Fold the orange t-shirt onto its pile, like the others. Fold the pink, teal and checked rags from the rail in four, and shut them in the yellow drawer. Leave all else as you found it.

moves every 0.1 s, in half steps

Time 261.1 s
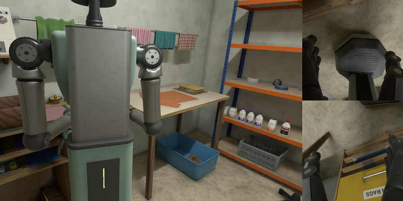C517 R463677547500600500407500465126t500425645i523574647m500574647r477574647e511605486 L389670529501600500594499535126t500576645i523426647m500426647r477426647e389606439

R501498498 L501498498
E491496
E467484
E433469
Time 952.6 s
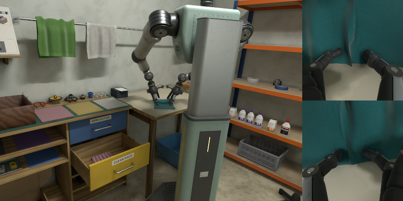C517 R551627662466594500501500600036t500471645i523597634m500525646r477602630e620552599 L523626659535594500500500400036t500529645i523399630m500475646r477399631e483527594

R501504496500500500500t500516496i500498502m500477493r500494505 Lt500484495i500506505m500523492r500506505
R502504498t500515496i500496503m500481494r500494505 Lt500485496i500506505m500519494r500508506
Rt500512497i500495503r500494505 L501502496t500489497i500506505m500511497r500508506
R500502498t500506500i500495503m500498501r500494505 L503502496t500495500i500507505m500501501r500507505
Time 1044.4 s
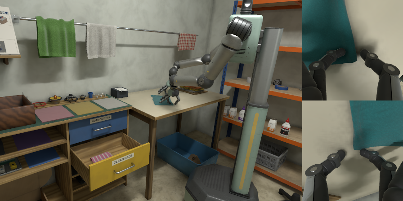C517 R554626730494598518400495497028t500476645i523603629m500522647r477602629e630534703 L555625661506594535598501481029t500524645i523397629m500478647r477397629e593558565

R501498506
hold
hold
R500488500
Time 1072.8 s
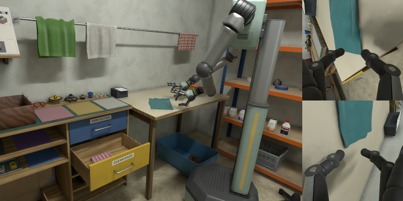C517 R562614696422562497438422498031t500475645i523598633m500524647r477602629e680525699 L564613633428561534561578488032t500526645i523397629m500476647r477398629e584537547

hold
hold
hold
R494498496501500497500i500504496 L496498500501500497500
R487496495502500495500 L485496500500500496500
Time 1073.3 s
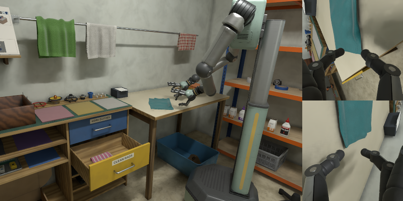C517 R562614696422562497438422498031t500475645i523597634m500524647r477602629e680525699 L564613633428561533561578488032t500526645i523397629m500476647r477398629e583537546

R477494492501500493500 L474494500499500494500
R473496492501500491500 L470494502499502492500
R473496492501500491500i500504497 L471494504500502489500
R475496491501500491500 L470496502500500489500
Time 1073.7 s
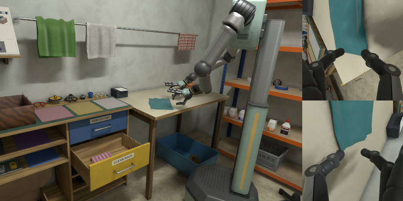C517 R557614695426567498433425498031t500475645i523597634m500524647r477602629e675526699 L558613634432565533565575487032t500526645i523397629m500476647r477398629e579536541

R475496491502500490500 L472496501501500491500
R473496492502500490500i500504496 L473496503501500491500
R475496493500502489500 L473498503498502490500
R473496494500502489500i500504497 L471498504498502490500
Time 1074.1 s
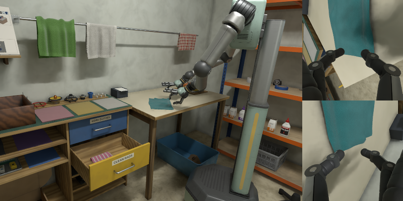C517 R550614694431573499427431498031t500475645i523599632m500524647r477602629e668527699 L551612635437571533571569487032t500526645i523397629m500476647r477398629e578535537

R473496492502500490500i500503498 L472496501500500489500
R475496491502500490500i500503497 L472496501500500489500e495498487
R475496491501500491500 L471498504501502491500
R473496492501500491500i500502498 L471498504501502491500
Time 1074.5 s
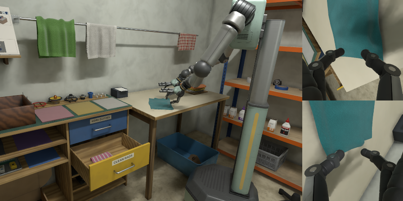C517 R544614693437577499423437497031t500475645i523600631m500524647r477602629e661528698 L545612636443575533576564486032t500526645i523397629m500476647r477398629e577535534

R473496492502500490500 L473498503498500490500
R473496492502500490500 L473498503498500490500
R473498494501500491500 L473498503501500491500
R473498492501500491500 L471498504501500491500
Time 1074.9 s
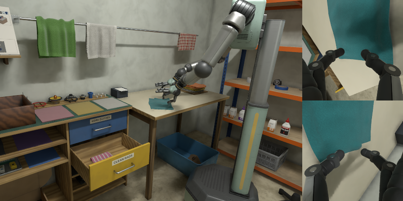C517 R539614692441581500419441497031t500475645i523601631m500524647r477602629e652528696 L539612637448579532580558485032t500526645i523397629m500476647r477398629e578536533

R473500492501502491500 L469500504499502492500
R472500490501502491500 L469502504499502492500
R472502490501500493500 L471504504501500491500
R473502492503500492500 L471504504501500493500
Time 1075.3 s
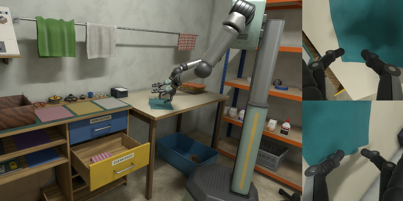C517 R532614690447585501415447497031t500475645i523601631m500524647r477602629e643528693 L532613639454583532584553484032t500526645i523397629m500476647r477398629e579536536

R473504492503500492500 L469504504501500493500
R472504490501500493500 L469506504499500492500
R473508492501500491500 L471508504499500492500
R473508494501502491500 L473508503499502492500
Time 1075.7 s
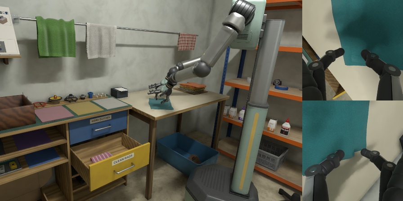C517 R526616689452588502412452496032t500475645i523601631m500524647r477602629e633526689 L526614640458585532586548484032t500526645i523397629m500476647r477398629e578535540

R476508495501502493500 L474508505501502493500
R480510493501500493500 L476508504501500493500e484488529
R482510493501500493500 L481510502499500494500
R484512494501500493500 L483510501499500494500
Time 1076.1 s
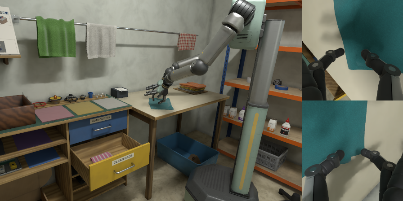C517 R520619688458591503409458497032t500475645i523601631m500524647r477602629e623524684 L520617641464588532589543483032t500526645i523397629m500476647r477398629e576533545

R489514494 L487516501
R491516495 L490516502
R496516495 L494514501
R497510499 L497512497
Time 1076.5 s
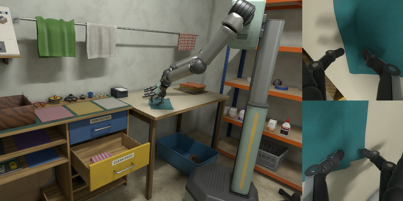C517 R518623688459591503409459497032t500475645i523601631m500524647r477602629e616521679 L517621642466588532590541483032t500526645i523397629m500476647r477398629e575532549

R501504497 L499506498
hold
L502498499
hold
hold
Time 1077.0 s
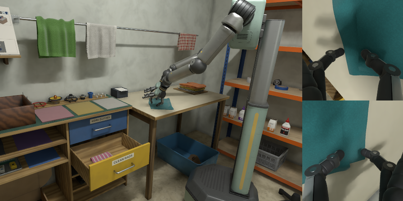C517 R518624688459591504409459497032t500475645i523601631m500524647r477602629e615521678 L517622642466588532590541483032t500526645i523397629m500476647r477398629e575532550

hold
hold
R502496499
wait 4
R501498497
R501500497 L500500500
hold
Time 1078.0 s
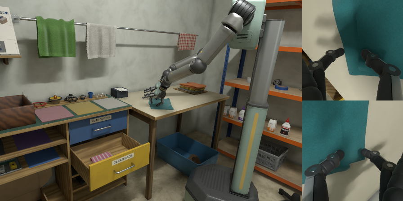C517 R517624688459591504409459496032t500475645i523601631m500524647r477602629e614521677 L517622642466588532590541483032t500526645i523397629m500476647r477398629e575532550

L500500500
R502498499
R502500499 L502500499
L502502499
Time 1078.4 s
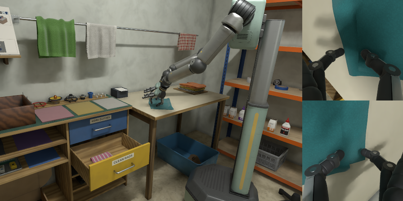C517 R517624688459591504409459497031t500475645i523601631m500524647r477602629e614520677 L516623642466588532590541483032t500526645i523397629m500476647r477398629e575532551

R501500497 L499502498
R499500498 L497500497
R496498495 L494500496
R493498494t500499500 L493500494
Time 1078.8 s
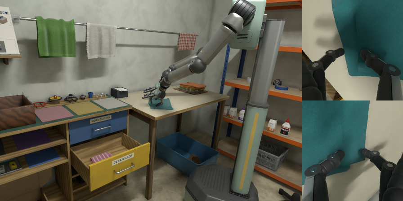C517 R516625688459591504409459496031t500475645i523601631m500524647r477602629e612520676 L516623642466588532590541483031t500525645i523397629m500476647r477398629e575532552

R491498493 L492500492
R492496492 L491500493
R494496492 L491500493
R493496494 L492500492
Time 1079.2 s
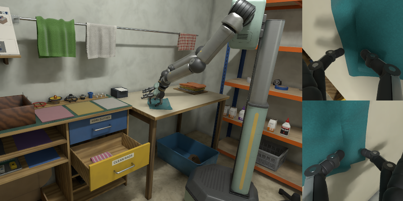C517 R514624687459591504409459496031t500475645i523601631m500524647r477602629e608517673 L514623641466588532590541483031t500525645i523397629m500476647r477398629e574531552

R493496494 L492500492
R492496492t500498500 L491500493t500502500
R492494492 L491498493
R494494492 L492500492
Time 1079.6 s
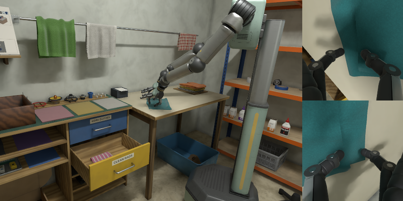C517 R511624686459591504409459496032t500474645i523601631m500524647r477602629e600512667 L512623640466588532590541483032t500526645i523397629m500476647r477398629e573531551

R494494496 L492500492
R493492494499500503500e508510483 L493498494e496488510
R494492496501500502500t500500501 L494498496
R512504497499502498500t500501500 L494500496
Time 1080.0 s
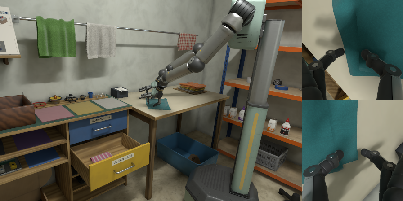C517 R507622685457590504410457496033t500473645i523601631m500524647r477602629e600512665 L510623639466588532590541483032t500526645i523397629m500476647r477398629e573530552

Lt500500501
hold
hold
hold
hold
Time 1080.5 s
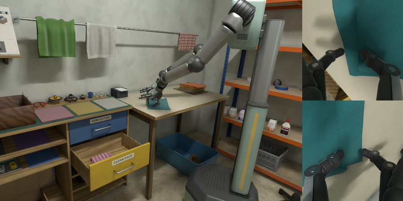C517 R509624685459591504409459497032t500474645i523601631m500524647r477602629e601514664 L510623639466588532590541483031t500525645i523397629m500476647r477398629e573531552

R504488500e523528499 L501490497
R507480501e549552497 L503484497
R516482502504496500500e547548498 L508484499t500501500
R516486502509492501500t500501500e530528498 L513486499502500499500t500499500
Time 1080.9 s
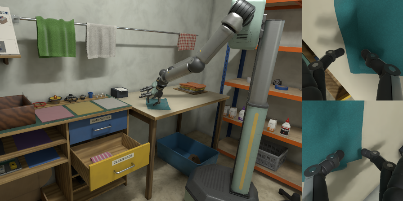C517 R510622685459591504409459495032t500474645i523601631m500524647r477602629e609522664 L510621639466588532590541483032t500526645i523397629m500476647r477398629e573531550

R515490505511490500500e520518500 L511490495503498497500
R514492507513490499500i500502498m500499499e517514504 L509494492505498496500m500501500
R515494511513490499500 L513496490503498497500
R520496511513490499500t500501500m500499500 L516496487503498497500
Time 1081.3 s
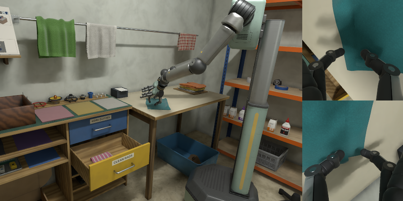C517 R513621687459591510409461483030t500475645i523601631m500523646r477602629e615527664 L513620637468588534591539485031t500525645i523397629m500477647r477398629e574532546

R521496515513490499500t500503499i500501499m500495499r500499501 L520496485503498497500
R524496516513490499500t500501500i500502498m500499500r500501500 L518496481503498497500t500499500m500501500
R524496516511490500500t500503500i500502498m500496499r500500501 L520498481503498497500
R524498516511492500500t500500501i500503497m500502501r500500499 L519498483503498497500
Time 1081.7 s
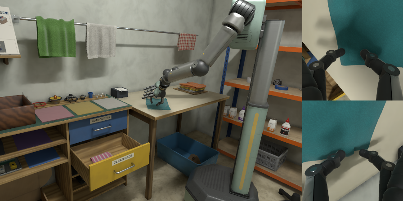C517 R517620691459590515411464474025t500477644i523600632m500520646r477602630e622531666 L517619633470588535592537488029t500524645i523397629m500478647r477398629e576534541

R519498514509494501500r500499500 L515498485
R515498511506494499500i500504496r500501499 L512498488502500499500
Rm500501500 L508498492502500499500
R504498500i500503498
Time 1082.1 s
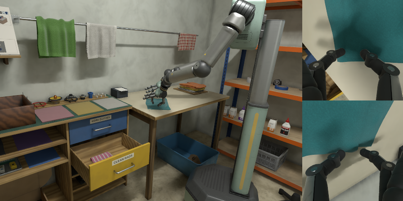C517 R520620693459590517412465469028t500476645i523600631m500522647r477603629e626533668 L519619632470588536593536489029t500524645i523397629m500478647r477398629e578535537

hold
hold
hold
hold
L503498501
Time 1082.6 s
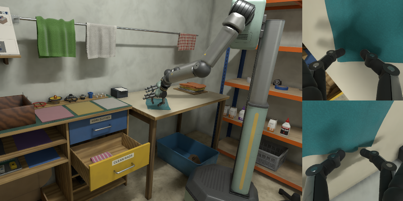C517 R520620692459590517412465469028t500476645i523602629m500522647r477603629e626533668 L519619632470588536593536489029t500524645i523397629m500478647r477398629e578535537

hold
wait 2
R504498500 L503498501
R508498503 L505498502 B501501501
R513498505 L510498504 B503503502
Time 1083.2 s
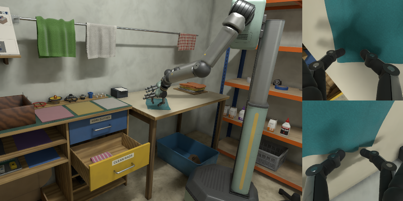C517 R520621693459590517412465469028t500476645i523602629m500522647r477603629e626533668 L519619632470588536593536489029t500524645i523397629m500478647r477398629e578535538

R515498509501502502500 L514500507 B504504502
R520498511 L517500510500502500500 B505505503
R524498511500502500500 L521498513 B507506504
R530498514 L524496516500502500500 B508507505
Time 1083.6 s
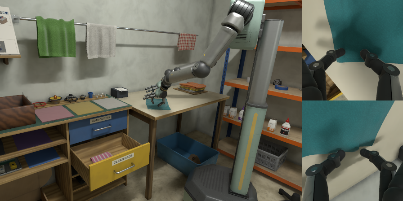C517 R520620693458589517412465469028t500476645i523602629m500522647r477603629e627535668 L519619632470588536593536489029t500524645i523397629m500478647r477398629e577536537

R531498517500502500500 L527498517 B509508505
R534498521 L529500518500502500500 B509509506
R536496520500504500500 L533498519 B510510507
R539498521 L533498519500502500500 B511510507
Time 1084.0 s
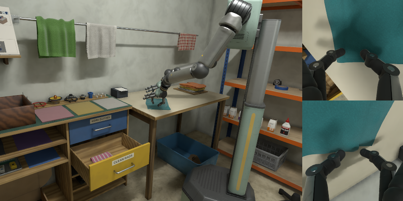C517 R520620693459589517412465470028t500476645i523602629m500522647r477603629e628537667 L519619632470589536593536489029t500524645i523397629m500478647r477398629e575537535

R543498522500502500500 L535498523500504500500 B511510507
R542498525500504500500 L535498525500504500500e502500512 B512511507
R543500524 L537498524500504500500 B512511507
R543498523502502499500 L536498523 B512511507
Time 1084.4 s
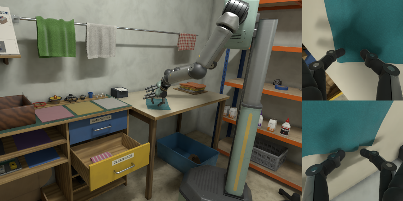C517 R520620693459590516412465470028t500476645i523602629m500522647r477603629e628539666 L519619632470589536593536489029t500524645i523397629m500478647r477398629e570538533

R543498525502502499500 L536500523500502500500 B512511508
R542498523500504500500 L535498521500504500500 B511511508
R540498522 L533498520 B511510507
R536498519500502500500 L532498519502502499500 B510510506
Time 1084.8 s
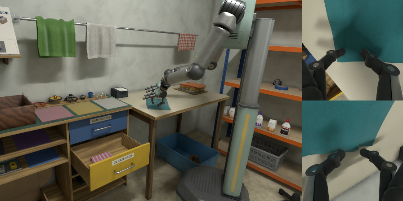C517 R520621692459590517411465469028t500476645i523602629m500522647r477603629e628540665 L519619632471589536593535488029t500524645i523397629m500478647r477398629e568539531

R534498518501502502500 L529498518 B509509506
R533498516 L527500516500502500500 B508508505
R530496513500502500500 L527498516 B508507505
R523498512 L521498512500502500500 B507506504
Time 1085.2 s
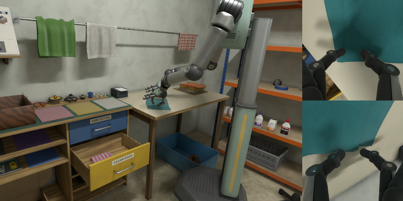C517 R520620692458589517412464469028t500476645i523602629m500522647r477603629e628541664 L519619632471589536593535489029t500524645i523397629m500478647r477398629e565539530

R518500511500502500500 L516498510 B506505503
R515500508 L513498506501502502500 B504504502
R509496503 L509498503 B503503502
R506496500 L506498500
